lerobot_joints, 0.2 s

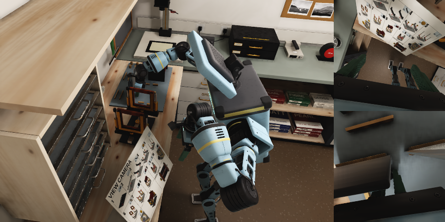R joints 114 58 -121 80 93 -58 31, 547 -466 30, 17 -3 -99, -17 -98 0, 18. L joints 143 68 -83 132 115 -104 67, 317 289 353, 26 0 -97, 0 -100 0, 110. Torso joints 479. Base. Camera 429 955 1175, -5 -73 -68, -100 4 3
{"right_j1.pos": 114.2, "right_j2.pos": 58.1, "right_j3.pos": -120.8, "right_j4.pos": 79.5, "right_j5.pos": 93.5, "right_j6.pos": -58.5, "right_j7.pos": 31.0, "right_grip.pos": 16, "left_j1.pos": 143.2, "left_j2.pos": 68.5, "left_j3.pos": -82.8, "left_j4.pos": 132.2, "left_j5.pos": 115.0, "left_j6.pos": -104.3, "left_j7.pos": 67.4, "left_grip.pos": 100, "t1.pos": 478.6, "forward.pos": 0.0, "left.pos": 0.0, "turn_left.pos": 0.0}

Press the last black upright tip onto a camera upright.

{"right_j1.pos": 116.6, "right_j2.pos": 59.2, "right_j3.pos": -119.7, "right_j4.pos": 80.8, "right_j5.pos": 93.5, "right_j6.pos": -61.6, "right_j7.pos": 31.0, "right_grip.pos": 0, "left_j1.pos": 143.3, "left_j2.pos": 68.5, "left_j3.pos": -82.7, "left_j4.pos": 132.2, "left_j5.pos": 115.0, "left_j6.pos": -104.3, "left_j7.pos": 67.4, "left_grip.pos": 100, "t1.pos": 478.7, "forward.pos": 0.0, "left.pos": -0.1, "turn_left.pos": 0.0}
